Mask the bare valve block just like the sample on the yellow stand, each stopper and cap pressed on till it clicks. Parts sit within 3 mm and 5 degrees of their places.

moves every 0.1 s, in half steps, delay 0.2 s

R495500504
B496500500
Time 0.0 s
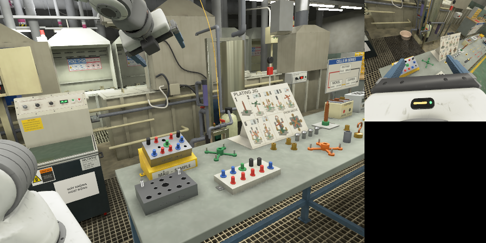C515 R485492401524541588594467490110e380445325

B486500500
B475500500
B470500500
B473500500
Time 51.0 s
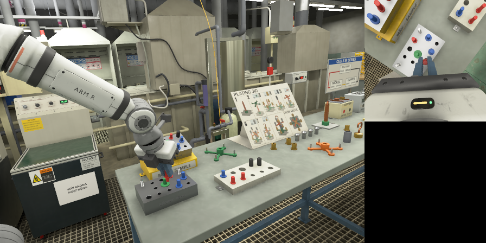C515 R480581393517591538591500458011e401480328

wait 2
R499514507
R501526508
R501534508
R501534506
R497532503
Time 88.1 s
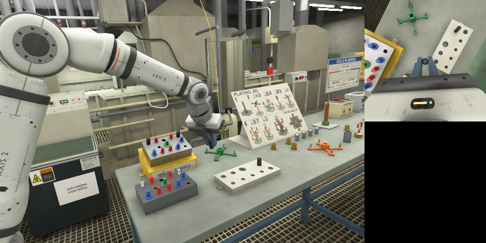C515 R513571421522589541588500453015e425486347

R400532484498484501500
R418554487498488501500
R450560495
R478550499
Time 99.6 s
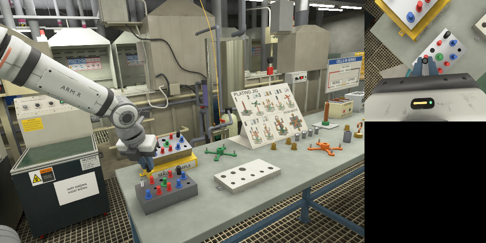C515 R460579401511590542597500474015e395480322

R488516503
R495508504
R497504503
hold
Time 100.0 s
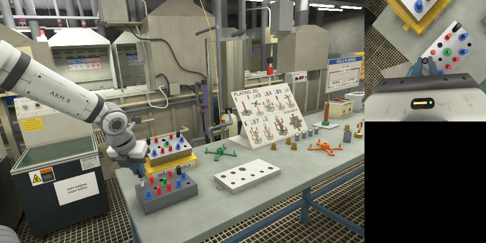C515 R457582401510590541597501474015e395480322

hold
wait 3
R497508503
R500514504
R500516504
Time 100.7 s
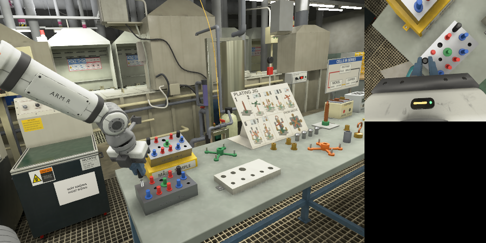C515 R457582401510590541597501474015e395480322

R497516503
R497516503
R497518503
hold
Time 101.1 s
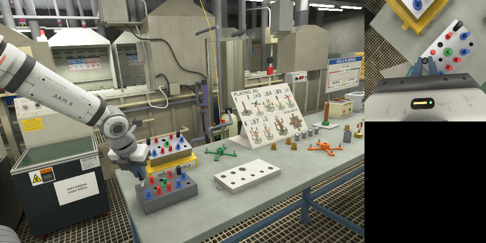C515 R457585401510590541597501474015e396480323

R497506503
hold
hold
hold
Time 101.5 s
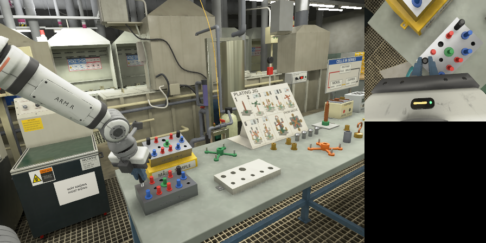C515 R457587401510591541597501474015e397480324

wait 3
R498502505
hold
hold
R497512503
R497524503
R498530505
R498526505
R498522505
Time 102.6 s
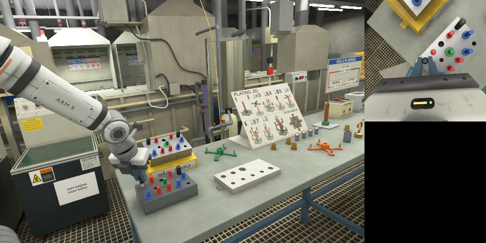C515 R457588401510590541597501474015e398480325

R499520507
R499520509
hold
R498508505
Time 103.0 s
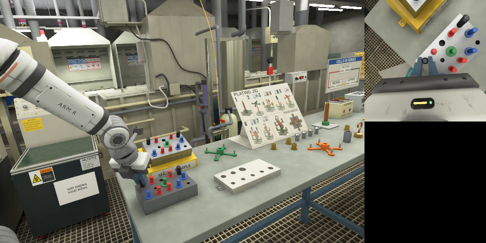C515 R457591401510590542597501474015e400480327

R497498503
R497496503
hold
hold
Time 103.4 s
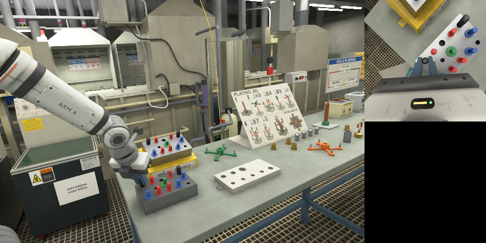C515 R457591401510590541597501474015e399480327

R497494503498500501510
R497494503498500501509
hold
hold
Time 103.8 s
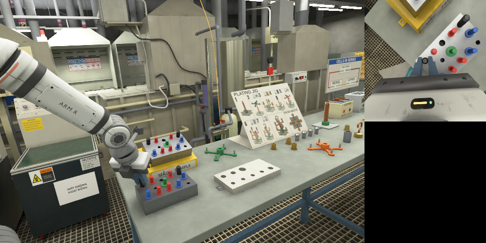C515 R457590401510591541597501475021e399480327

hold
R496494502
R496478502
R497454503
R496436502497500499518
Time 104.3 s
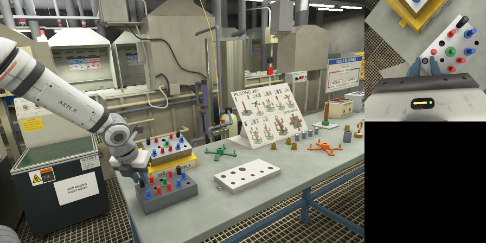C515 R457590401510591541597501475024e398480326

R495422493
R491420484498500501531
R490428476
R489440474500500500516
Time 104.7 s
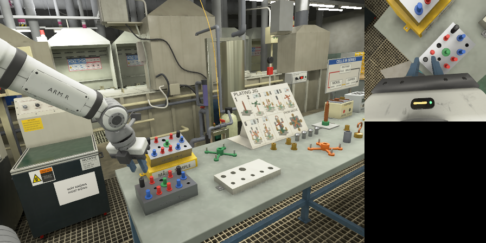C515 R457577400510591541597500475036e393481319

R491458478
R492474486
hold
hold
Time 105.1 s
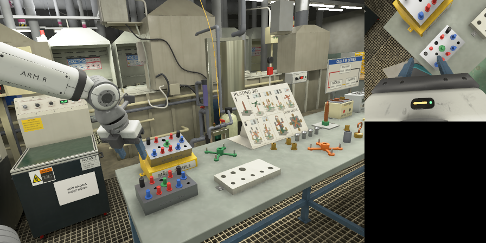C515 R455563394510590542597501475061e383483310

hold
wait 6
R495502504
hold
hold
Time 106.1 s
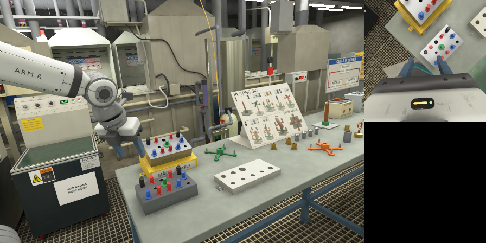C515 R455563393510590542597501475061e383483310

hold
hold
hold
hold
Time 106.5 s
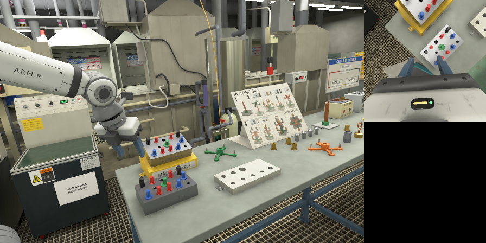C515 R455562393510590542597501475061e383483309

hold
hold
hold
hold
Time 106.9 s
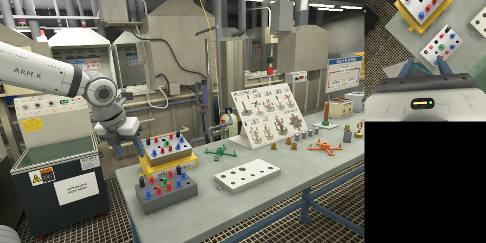C515 R455562393510590542597501475061e383483309

done
